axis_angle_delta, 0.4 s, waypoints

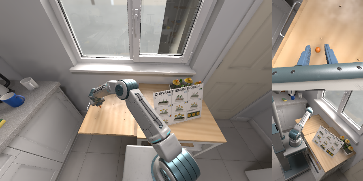R 536 530 19, 28 19 -94, 58 -82 0, 34. Base. Head 3 46. Camera 4 154 770, 70 3 -72, 5 -100 0

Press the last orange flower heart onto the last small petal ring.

position: 0.0 0.1 -2.0; rotation: 0.32 0.15 -0.94 0.3
head: 0.2 0.1
